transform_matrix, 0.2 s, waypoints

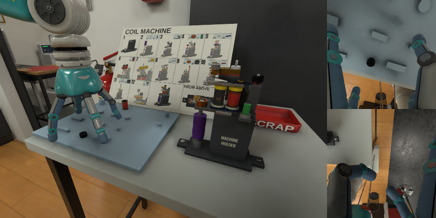R 403 -251 252, 0 0 -100, -69 -73 0, 27, tips 0 -20 111, 94 0 110, 0 20 111, -94 0 110. L 369 300 44, 0 -1 -100, 89 -45 0, 125, tips 0 70 124, 85 0 117, 0 -69 125, -86 0 117. Base. Head 22 24. Camera 162 35 212, 85 34 -41, 37 -93 0
right matrix: 0.726 -0.688 -0.003 0.403 -0.688 -0.726 -0.002 -0.251 -0.001 0.004 -1.000 0.252; gripper: 0.027; thumb: 0.000 -0.020 0.111; index: 0.094 0.000 0.110; middle: 0.000 0.020 0.111; ring: -0.094 0.000 0.110
left matrix: 0.447 0.895 -0.005 0.369 0.895 -0.447 -0.005 0.300 -0.007 -0.002 -1.000 0.044; gripper: 0.125; thumb: 0.000 0.070 0.124; index: 0.085 0.000 0.117; middle: 0.000 -0.069 0.125; ring: -0.086 0.000 0.117
base: 0.000 0.000 0.000
head: 0.384 0.420

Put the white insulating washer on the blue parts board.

right matrix: 0.726 -0.688 -0.004 0.403 -0.688 -0.726 -0.002 -0.251 -0.001 0.004 -1.000 0.252; index: 0.097 0.000 0.107; middle: 0.000 0.019 0.111; ring: -0.096 0.000 0.108
left gripper: 0.126; thumb: 0.000 0.073 0.123; index: 0.093 0.000 0.111; middle: 0.000 -0.073 0.123; ring: -0.092 0.000 0.112
